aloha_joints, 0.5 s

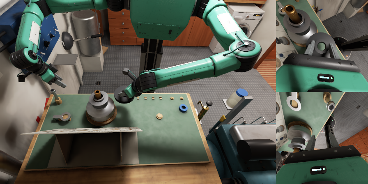R joints 61 79 -72 97 -75 91 -116, 457 -485 1095, -29 31 -91, -74 -67 0, 48. L joints 86 11 -109 92 -59 44 -60, 461 -153 1075, -34 -54 -77, -85 53 0, 50. Torso joints 835. Base. Camera 980 -78 1685, -65 0 -76, -7 100 6
[1.500, 0.187, -1.896, 1.607, -1.033, 0.767, -1.042, 0.46, 1.059, 1.371, -1.252, 1.687, -1.303, 1.589, -2.032, 0.44, 0.835, 0.000, 0.000, 0.000]

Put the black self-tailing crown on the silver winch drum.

[1.628, 0.100, -1.834, 1.564, -0.977, 0.780, -0.863, 0.38, 1.056, 1.369, -1.255, 1.682, -1.305, 1.583, -2.036, 0.44, 0.838, 0.000, 0.000, 0.000]
